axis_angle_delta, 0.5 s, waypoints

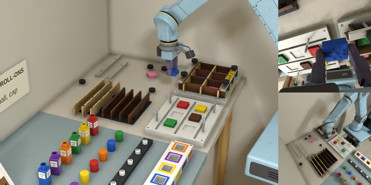R 553 16 119, -9 0 -100, 4 -100 0, 35. Camera -123 1366 855, 45 -75 -48, -86 -52 1

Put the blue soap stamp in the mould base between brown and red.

position: -7.7 10.7 -2.2; rotation: 0.00 0.07 1.00 4.3; gripper: 0.0
